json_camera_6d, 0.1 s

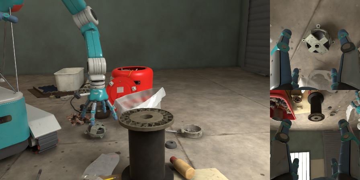R -307 -112 482, 84 46 30, 21 -78 59, 126, tips 0 -73 123, 72 0 123, 0 73 123, -72 0 123. L -153 112 935, 0 97 25, -98 -5 19, 126, tips 0 72 123, 73 0 123, 0 -73 123, -73 0 123. Camera 413, -3 -97 -23
{"right": {"position": [-0.307, -0.112, 0.482], "rotation": [-0.504, 0.430, 0.749, 0.215, -0.778, 0.591], "gripper": 0.126, "thumb": [0.000, -0.073, 0.123], "index": [0.072, 0.000, 0.123], "middle": [0.000, 0.073, 0.123], "ring": [-0.072, 0.000, 0.123]}, "left": {"position": [-0.153, 0.112, 0.935], "rotation": [-0.192, 0.245, -0.950, -0.981, -0.047, 0.187], "gripper": 0.126, "thumb": [0.000, 0.072, 0.123], "index": [0.073, 0.000, 0.123], "middle": [0.000, -0.073, 0.123], "ring": [-0.073, 0.000, 0.123]}}

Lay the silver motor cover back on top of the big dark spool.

{"right": {"position": [-0.307, -0.112, 0.482], "rotation": [-0.504, 0.430, 0.749, 0.215, -0.778, 0.591], "gripper": 0.126, "thumb": [0.000, -0.073, 0.123], "index": [0.072, 0.000, 0.123], "middle": [0.000, 0.073, 0.123], "ring": [-0.072, 0.000, 0.123]}, "left": {"position": [-0.157, 0.124, 0.939], "rotation": [-0.193, 0.244, -0.950, -0.980, -0.102, 0.173], "gripper": 0.109, "thumb": [0.000, 0.060, 0.124], "index": [0.061, 0.000, 0.123], "middle": [0.000, -0.061, 0.123], "ring": [-0.061, 0.000, 0.123]}}
